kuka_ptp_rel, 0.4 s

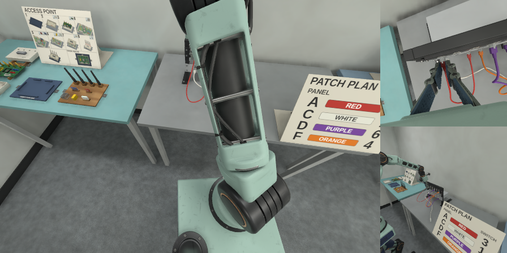R joints -31 35 -36 86 28 47 -1, 663 70 200, 34 4 -94, -19 -98 -11, 12. Torso joints 338. Base. Camera -11 131 640, 53 -3 -85, -6 -100 0

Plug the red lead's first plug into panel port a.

PTP_REL {A1 1.32, A2 1.65, A3 0.50, A4 -2.72, A5 0.51, A6 1.23, A7 0.04}
GRIP(0.0)
